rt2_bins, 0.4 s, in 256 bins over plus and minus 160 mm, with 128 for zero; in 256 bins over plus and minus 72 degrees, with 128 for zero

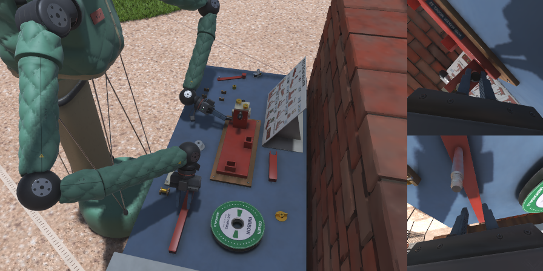R 571 -444 60, 0 -50 -87, 100 0 0, 31. L 636 87 62, 93 -22 -30, 1 82 -57, 19. Base. Camera 801 -1126 1131, -15 70 -70, 98 22 0

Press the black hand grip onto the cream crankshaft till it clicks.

0 129 128 128 128 128 128 182 130 128 127 128 128 128 255 128 128 128
